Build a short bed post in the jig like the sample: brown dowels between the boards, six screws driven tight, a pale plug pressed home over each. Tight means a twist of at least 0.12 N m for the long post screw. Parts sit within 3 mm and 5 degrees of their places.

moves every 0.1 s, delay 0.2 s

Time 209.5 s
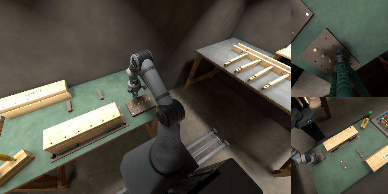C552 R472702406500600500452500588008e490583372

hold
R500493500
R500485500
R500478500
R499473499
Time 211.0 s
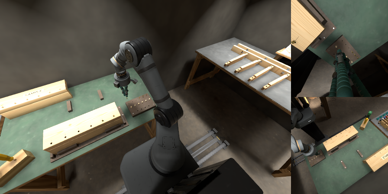C552 R454669387500600501452499588007e486560351

R464489463
R464490463
R464491463
R464493463
R464494462
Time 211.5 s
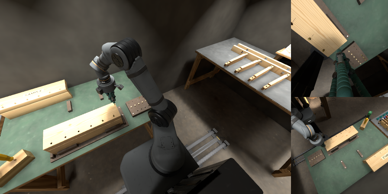C552 R435661366500600500452500588007e476556339

R464496462
R463499462
R463501462
R464505463
R468509466
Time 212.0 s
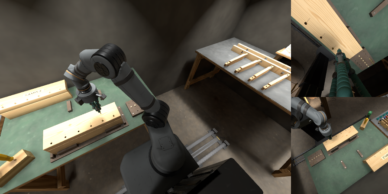C552 R415658345500600500452500588007e463556328

R478514477
R488516488500500501500
R496511496
hold
hold
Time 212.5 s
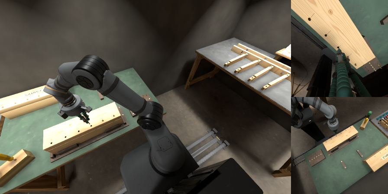C552 R401664330501600500452500588007e451561321

hold
hold
R500502500
R502504499
R503505499
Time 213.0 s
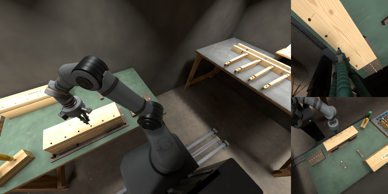C552 R400665330500600500452500588007e450561320

R502505499
R501505500
R500506500
R500506500
R500506500
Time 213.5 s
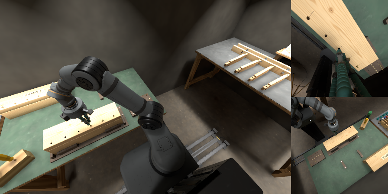C552 R401668330500600500452500588007e450562320

R500505500
R500505500
R500506500
R500506500
R500506500
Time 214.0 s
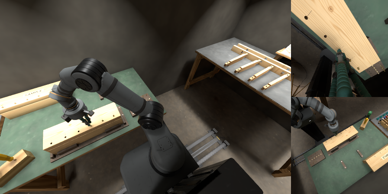C552 R401671329500600500452500588007e449564321

R501506500
R500505500
R500505500
R500506500
R500506500
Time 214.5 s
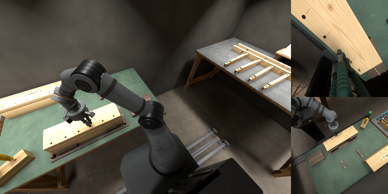C552 R401674329500600500452500588007e448565321

R500505500
hold
hold
hold
R501500500
R501501501
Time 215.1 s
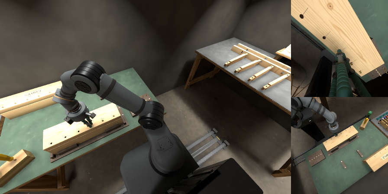C552 R401677329500600500452500588007e447566321

hold
R500502500
R500503500
R500503500
R500502500
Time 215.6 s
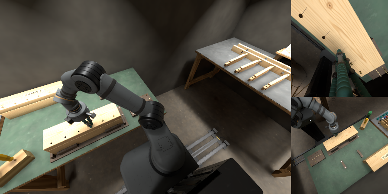C552 R402677330500600500452500588007e447567321

R500502500
hold
hold
R500500500
R500499500500500500512
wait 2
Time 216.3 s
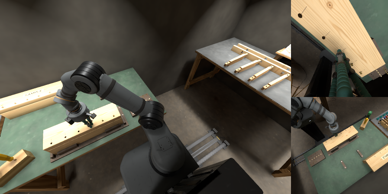C552 R402678330500600500452500588007e446567321

hold
hold
hold
R500492500
R501485502
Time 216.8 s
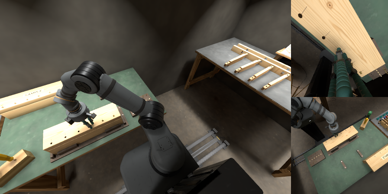C552 R402678330500600500452500588020e446567321

R510483510
R521487521
R531491531e527492518
R536495537
R539499539
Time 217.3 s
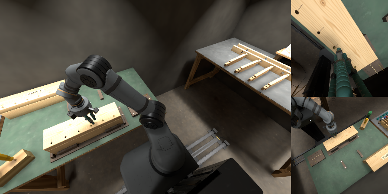C552 R408671336499600500452499588019e452562324

R539501539
R538503538
R538504539
R539505539
R538506539
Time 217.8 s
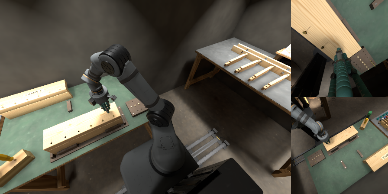C552 R429671357499600500452500588020e468559335

R538507538
R538508538
R538510539
R538511539
R537512538
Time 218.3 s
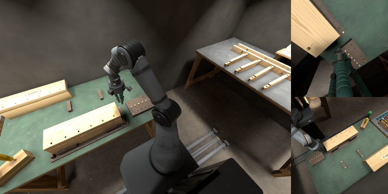C552 R450675379500600500452500588020e480561348

R537515537
R537518537
R535521536
R532527533
R527531528
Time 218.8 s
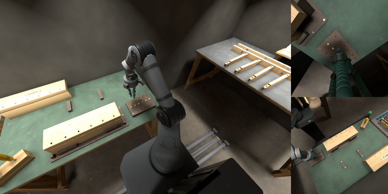C552 R470683400500600500452500588020e491568362

R517530518
R507525508
R501515502
hold
R499500499500500500500
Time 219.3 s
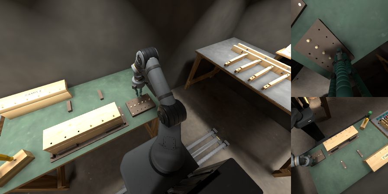C552 R481698410500600500452500588020e497581373

hold
hold
R499501501
R498504500
R498507500
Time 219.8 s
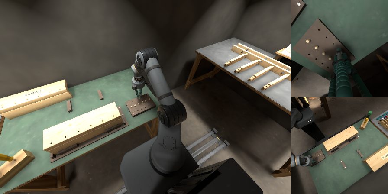C552 R480699410500600500452500588020e497582374

R499508500
R500506500
R500503500
hold
hold
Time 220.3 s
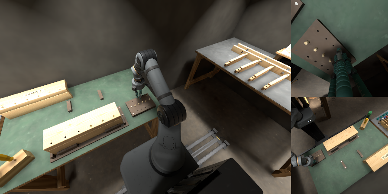C552 R480702410500600500452500588020e496584374

R500500500500500500480
hold
hold
hold
hold
hold
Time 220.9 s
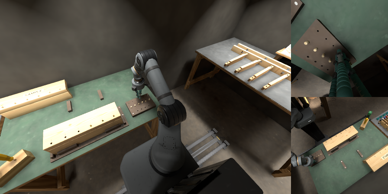C552 R480702410500600500452500588008e496584375

hold
hold
hold
hold
R500493500
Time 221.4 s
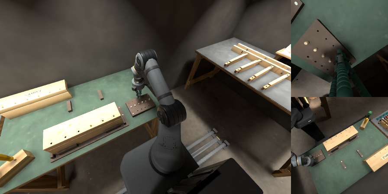C552 R480702410500600500452500588007e496584375

R500485500
R500478500
R499473499
R495467495
R488462489
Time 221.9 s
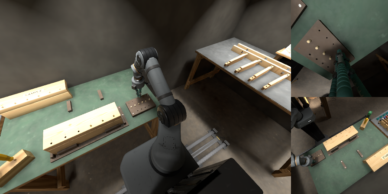C552 R480696410500600500452500588007e497580373

R479463480
R471468473
R466473469e486482475
R464477467
R464481466
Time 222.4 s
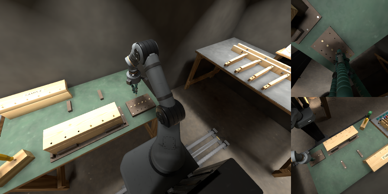C552 R471677402500600501452499588007e494566362

R462483466
R461486466
R461488465
R462489464500500500500
R461489464
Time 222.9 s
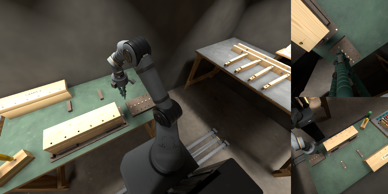C552 R451666383500600500452500588007e485559349

R461491464
R460492465
R461493465
R460494464
R460495463
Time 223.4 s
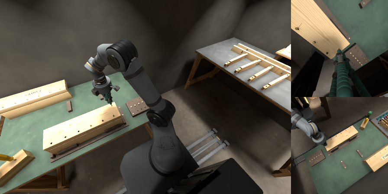C552 R430661364500600500452500588007e472556338

R460496464
R461497465
R461499465
R460500464
R460502464
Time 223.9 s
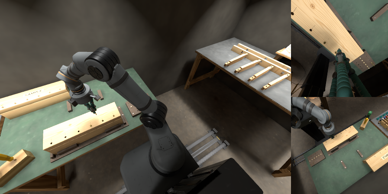C552 R408658344501600500452500588007e458559327

R461505465
R464509467
R474514476
R486516487
R495510496
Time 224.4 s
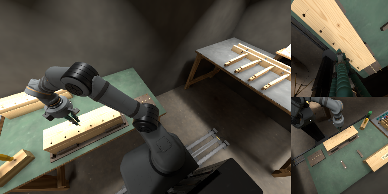C552 R387660324501600500452500588007e440566316

R499503500
hold
hold
hold
R502502500
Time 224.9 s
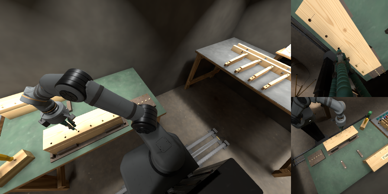C552 R383665320500600500452500588007e437569314

R503504500
R502505500
R502505499
R502506499
R501506500
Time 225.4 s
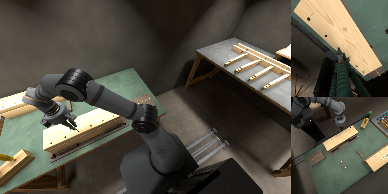C552 R383666320500600500452500588007e437569314

R500506500e500506502
R500505500
R500505500
R500506500
R500506499
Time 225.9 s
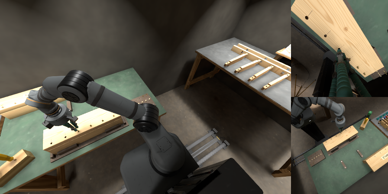C552 R384669320500600500452500588007e437571314

R500505500
R500505500
R500505500
R500506500
R500506500
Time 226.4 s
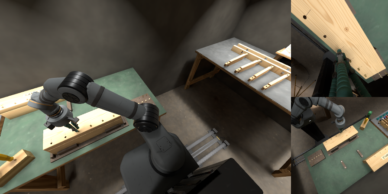C552 R384672320500600500452500588007e436572315

R500506501
R500505501
R500505500
R500504500
hold
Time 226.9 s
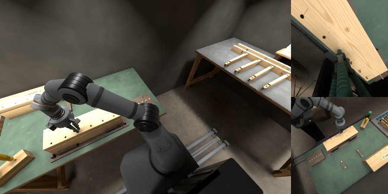C552 R384676320500600500452500588007e435574315

hold
R500501500
R500502500
R500503499
hold
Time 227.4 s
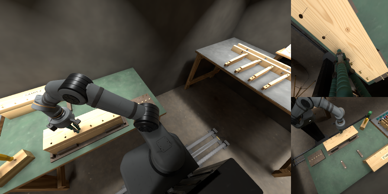C552 R384677320500600500452500588007e435574315

R500502500
R500503500
hold
hold
R500501500
R500500500500500500512
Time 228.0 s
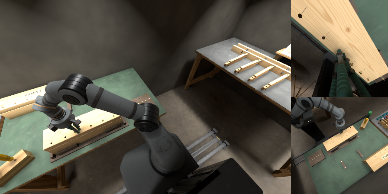C552 R384678320500600500452500588007e434575315

R500499500
hold
hold
hold
hold
R500493500
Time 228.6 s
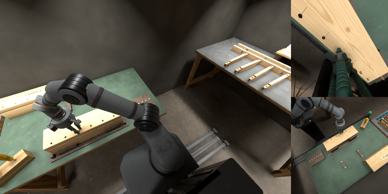C552 R384678320500600500452500588019e435575315

R502485501
R509482508
R519483518
R529488527
R536493533
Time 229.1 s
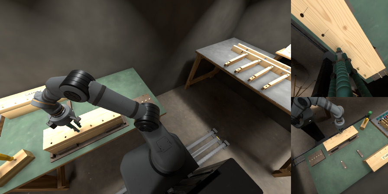C552 R387672323500600500452500588019e438571316

R539496535
R539498534
R539500534
R539502534
R539503535
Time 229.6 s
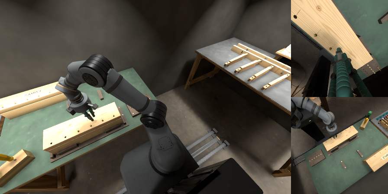C552 R406669341499600500452500588019e453563326

R538503535
R538504535
R539505534
R539505535
R539506534
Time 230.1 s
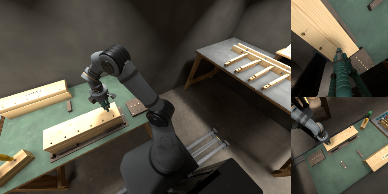C552 R428671360499600500452500588019e467560337

R538507534
R538507534
R538508535
R538510535
R538511534
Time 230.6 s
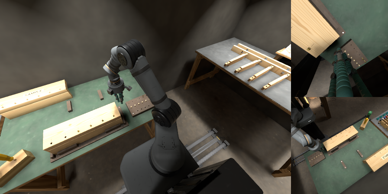C552 R449674379500600500452500588019e480561348

R538511533
R537512534
R537514534
R537517533
R535520532
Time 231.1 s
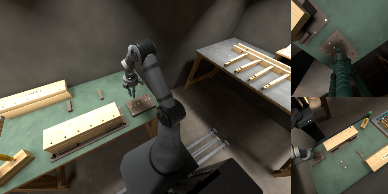C552 R470681398500600500452500588019e492566360

R533526529
R528529525
R517528516e511525514
R507523507
R501513501
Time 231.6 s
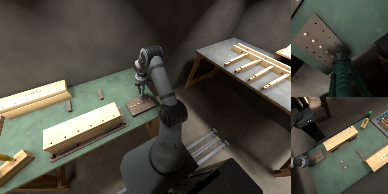C552 R487694414500600500452500588019e502578373

hold
hold
hold
R499502500
R498504500
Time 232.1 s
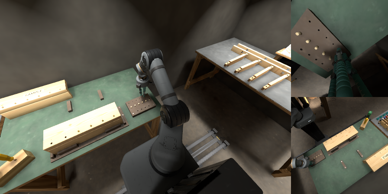C552 R488699414500600500452500588019e503584375

R498507500
R500508500
R500507500
R500504500
hold
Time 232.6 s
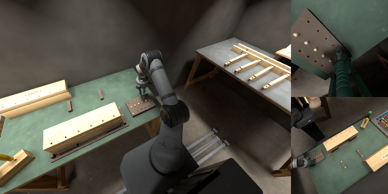C552 R488702414500600500452500588019e502586376

hold
R500500500500500500480
hold
hold
hold
hold
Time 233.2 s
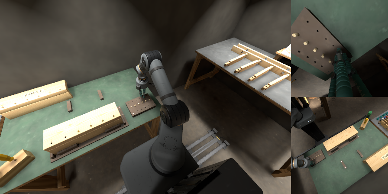C552 R488703414500600500452500588015e502586376

hold
hold
hold
hold
hold
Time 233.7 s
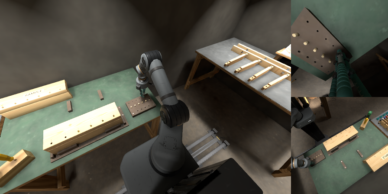C552 R488703414500600500452500588007e502586376

R500492500
R500484500
R500477499
R499473498
R494468494499500500500
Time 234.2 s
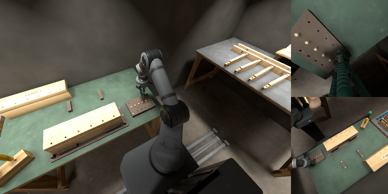C552 R488699414500600501452499588007e503584375

R486464488
R475465480
R467469473
R463475469
R462479468
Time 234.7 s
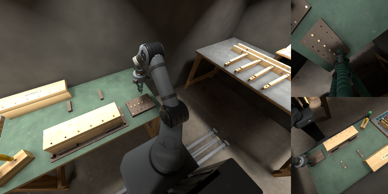C552 R482681409499600501452499588007e501571367

R461483467
R460485467
R460486466
R459487466
R459489466
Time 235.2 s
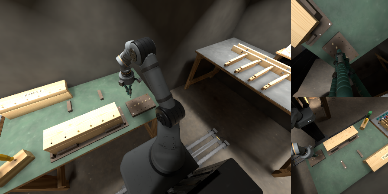C552 R461670391500600501452499588007e490561354

R459490465
R459491465500500500500
R458492465
R458493466
R458493466
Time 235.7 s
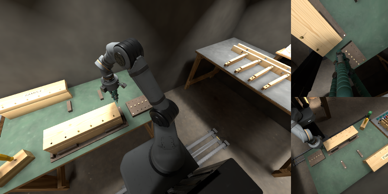C552 R438664372500600500452500588007e477558342

R459494466
R459495465
R458496465e474509483
R458496466
R458497466
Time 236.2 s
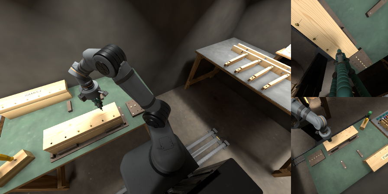C552 R415660353500600500452500588007e462559332

R458498465
R458499465
R458499465
R458501465
R458503465
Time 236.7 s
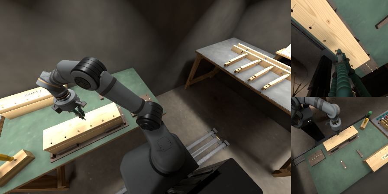C552 R392658333500600500452500588007e446565321

R458506466
R461509468
R472513477
R484515488
R494510496
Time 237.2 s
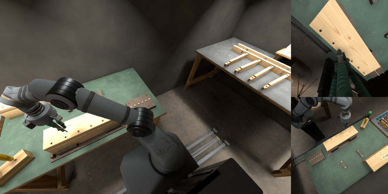C552 R370661314501600500452501588007e427576309

hold
hold
R500500500
hold
R501502500
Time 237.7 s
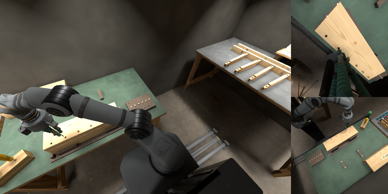C552 R365665311500600500452500588007e423580306

R502504500
R502505500
R502506500
R501506500
R501506500
